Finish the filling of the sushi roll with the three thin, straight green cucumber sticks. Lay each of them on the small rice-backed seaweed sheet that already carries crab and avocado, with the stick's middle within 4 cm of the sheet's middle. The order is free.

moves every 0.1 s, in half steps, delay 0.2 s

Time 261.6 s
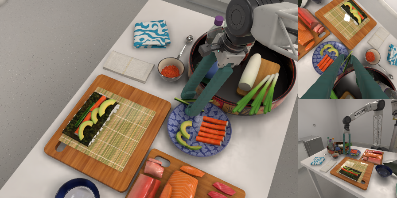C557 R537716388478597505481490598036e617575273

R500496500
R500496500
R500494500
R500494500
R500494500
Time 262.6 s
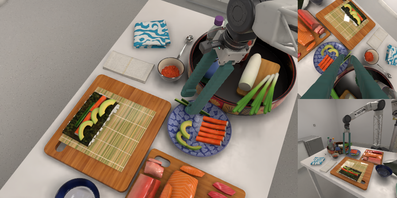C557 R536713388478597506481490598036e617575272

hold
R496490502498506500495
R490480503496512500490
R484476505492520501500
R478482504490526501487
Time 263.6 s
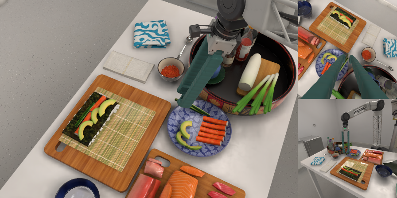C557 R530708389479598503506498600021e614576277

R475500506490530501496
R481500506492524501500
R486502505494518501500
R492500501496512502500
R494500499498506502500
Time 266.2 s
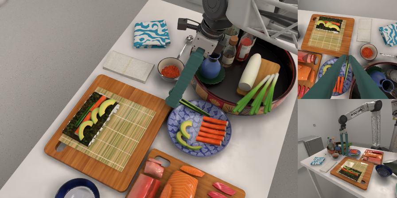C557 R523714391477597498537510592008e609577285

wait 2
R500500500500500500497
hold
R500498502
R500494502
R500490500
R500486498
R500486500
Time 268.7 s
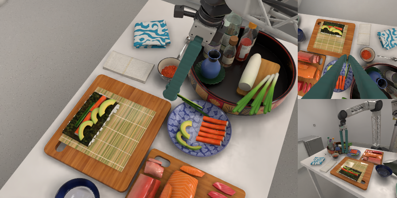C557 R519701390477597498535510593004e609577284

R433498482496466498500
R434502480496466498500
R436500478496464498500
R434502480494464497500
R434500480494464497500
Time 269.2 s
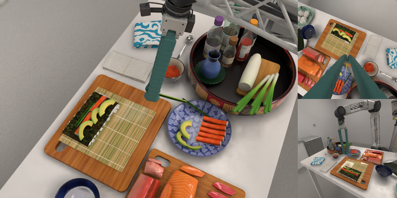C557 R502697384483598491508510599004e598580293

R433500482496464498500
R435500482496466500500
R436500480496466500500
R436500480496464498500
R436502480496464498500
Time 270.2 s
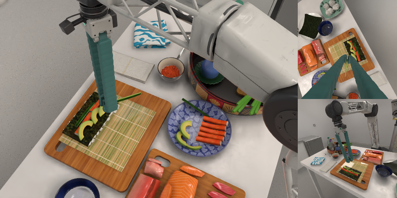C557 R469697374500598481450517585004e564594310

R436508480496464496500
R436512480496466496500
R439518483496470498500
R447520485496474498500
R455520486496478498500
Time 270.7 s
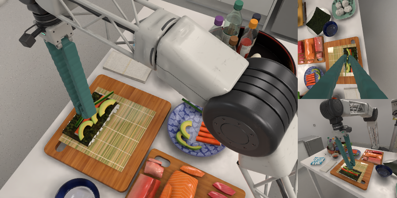C557 R450698369512597480424522561004e543606316

R469516491498484500500
R482510494498490500500
R492502497
R494504499500498502500
R498498500500498502500
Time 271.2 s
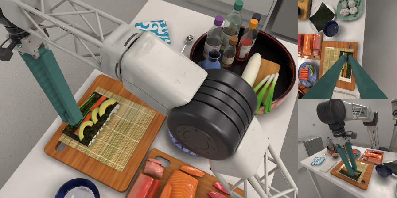C557 R440703365518597481415525546004e530614317

hold
R500502500
hold
hold
hold
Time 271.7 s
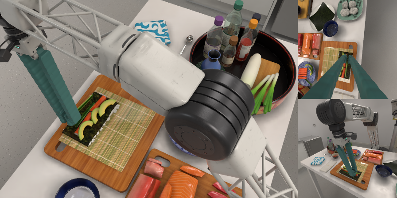C557 R439703365517597481414524545004e529615317

R500508500502500502500
R500516500504502502500
R500518498504502504500
R498520498504502504500
R500520498505502507500
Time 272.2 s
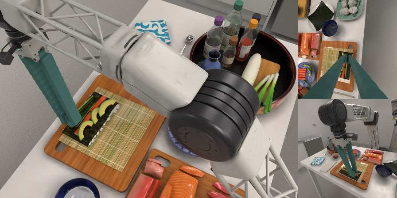C557 R439706365516597482414523546004e531613316

R498522498505502507500
R500518500505502507500
R498518500504502504507
hold
R500502500
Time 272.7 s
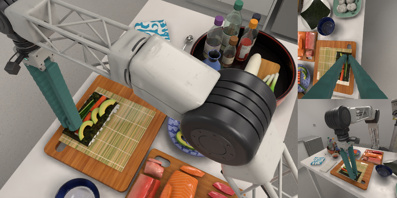C557 R439711365512598486414517548004e536609313

hold
hold
hold
hold
R500500500
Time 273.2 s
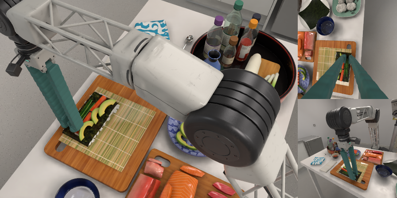C557 R439712365511598486414516548013e537608312

R498500502
hold
hold
hold
R506486501500500500503
R514472503500500500505
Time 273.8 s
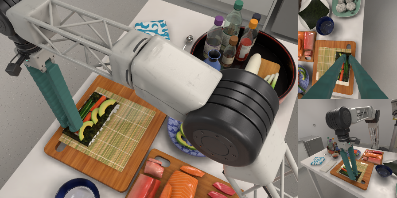C557 R438712365511598486414516548013e536608312

R528454506500504502500
R541448510500510502500
R555456515500520502500
R563478518500530502500
R568492520498534502500
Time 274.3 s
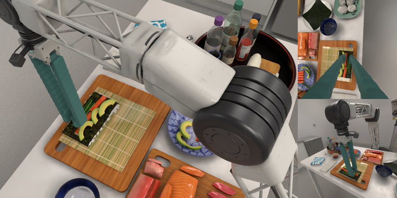C557 R444704366509599486416515551018e542605312

R567496516498536502500
R565500518498536502500
R565500518500534502500
R567500518500534502500
R565500518500536502500
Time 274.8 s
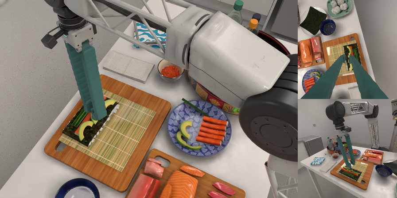C557 R461701371502598482435515574018e559596310

R564500520500536502500
R565498518500534502500
R565498518500534500500
R565500518500536500500
R565500518500536502500
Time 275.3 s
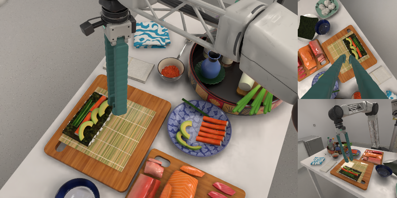C557 R478701376493598481461514591018e577588305

R567500518500534502500
R565500518500534500500
R565502518500534500500
R565500518500536500500
R565500518500536500500
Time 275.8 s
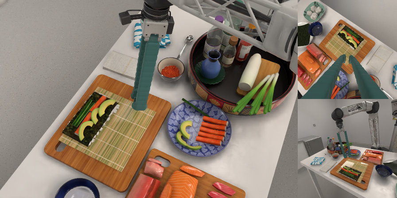C557 R495702381484597483492516598018e591583299

R564502520500534502500
R564504520500534502500
R567510518500534500500
R565516518500534500500
R563520518500534500500
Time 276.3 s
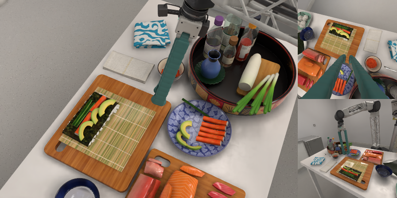C557 R512702386476596488523518596018e604579291

R557522515500530500500
R543518512500522498500
R527514508500514498500
R516508503500508496500
R510504501
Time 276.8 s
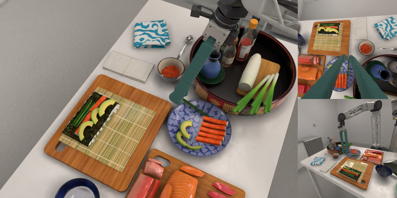C557 R527707390472596494548520585018e612577284

R502502500500502498500
hold
R500500500
hold
hold
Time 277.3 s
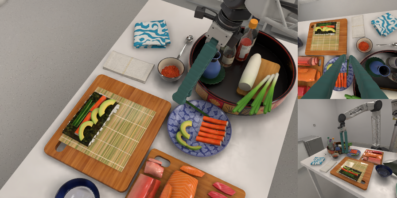C557 R529709391473596495552519583018e612577283

R502508502491498507500
R502516504485496513500
R501522506483496515500
R500520502485496511500
R500520500491498505500
R498516500
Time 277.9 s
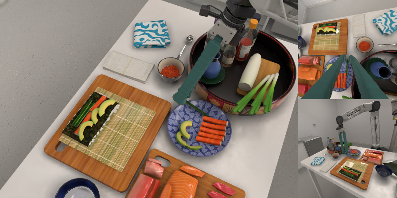C557 R530711392466593487549530582018e611578291

R500506498500500500500
hold
hold
R500500500500500500490
hold
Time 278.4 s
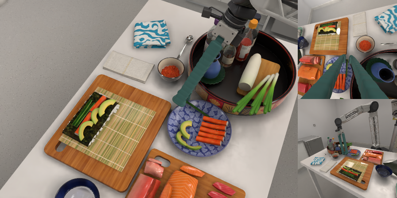C557 R530714392464592482547534581018e611579295

hold
hold
hold
hold
hold
hold
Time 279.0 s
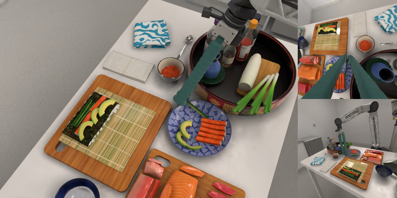C557 R530715392464592482547534581006e611579295

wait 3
R500496500
R500494500
R500490500
R500488500
R500486500
R500488500
hold
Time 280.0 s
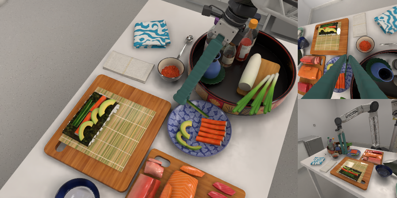C557 R529713392464592482547534581006e611579295

hold
hold
R498490500
R494478499
R488464497
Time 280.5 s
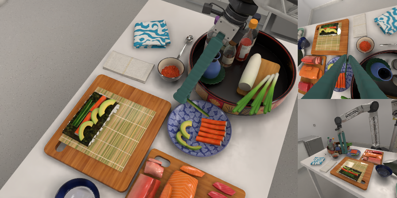C557 R529711392464592482547534581006e611579295

R482456494500498500500
R471452491500494500500
R457454488502486500500
R443470485504476500500
R435484482504468500500
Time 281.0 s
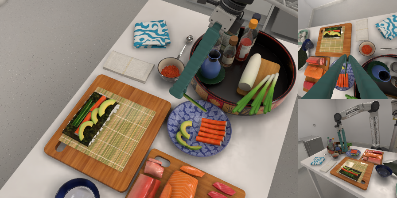C557 R525702391465592482546534582006e610579293

R431496482504466500500
R431500482504464502500
R431502482504464502500
R431502482502466502500
R431502482504466502500
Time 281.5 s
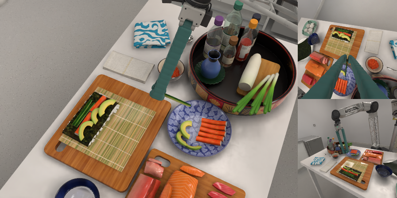C557 R507697386473593477519528594006e601581299

R433502482504464502500
R431502482504464502500
R431502482504466502500
R432500480504466502500
R433500482504464502500
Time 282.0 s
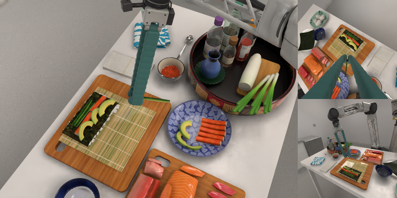C557 R489698381482595474487524596006e588585306

R433502484504464500500
R433502482504466500500
R431502482504466502500
R431500482504466502500
R433500482504464500500
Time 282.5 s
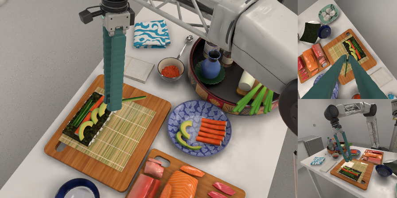C557 R471698376491596474457520588006e572591312

R433502482504464500500
R431506482504466502500
R433508482504466502500
R433512484504468500500
R437514484504470500500
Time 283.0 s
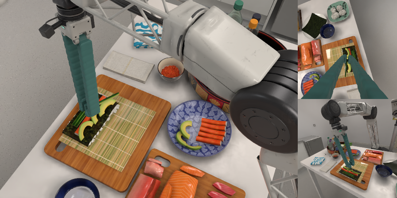C557 R453699371500597477431516570006e555599315

R445516485504472500500
R455516488502476502500
R466514493502484502500
R480506494500492502500
R490502495500496502500
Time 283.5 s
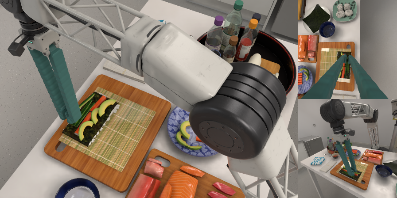C557 R438703367506598481415515551006e540607315

R496502500
R498500500
hold
R500498500500498500500
hold
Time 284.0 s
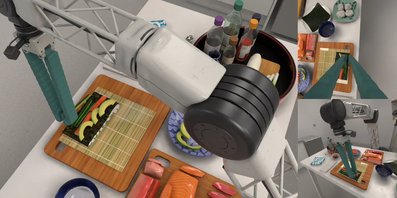C557 R436704366506598482414514549006e537609315

hold
hold
R500506500502500502500
R502514500504500502500
R502518498506498505500
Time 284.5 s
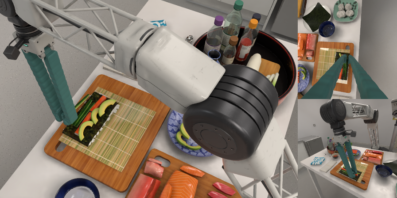C557 R436704366506598482413514548006e537609315

R500522498506498505500
R500520498506498505500
R500520500506498505500
R502516500506498505500
R502516500506500505507
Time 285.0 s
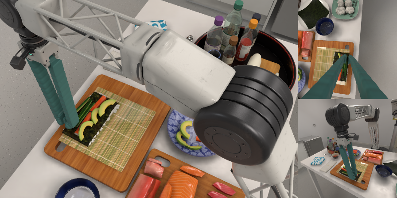C557 R436709366503599486412509547006e541605312

R500510498
R500502498
hold
hold
hold
